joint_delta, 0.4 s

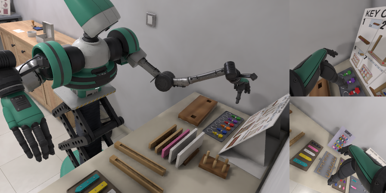R joints 10 75 39 115 80 -97 15, 416 -435 316, 0 0 -100, 100 0 0, 96, tips 15 -12 123, 21 106 124, 4 106 125, -13 107 122, -28 104 102. L joints 63 11 16 64 -43 -87 61, 640 525 167, 22 14 -97, -3 -99 -15, 96, tips 15 12 123, 23 -106 124, 6 -106 125, -10 -40 66, -21 -39 60. Torso joints 229. Base. Camera 902 -585 738, -55 65 -52, 74 67 6

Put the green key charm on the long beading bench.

R499499500500499501500500 L495498509471529463494500t500500500i500500500r500501500l500500500
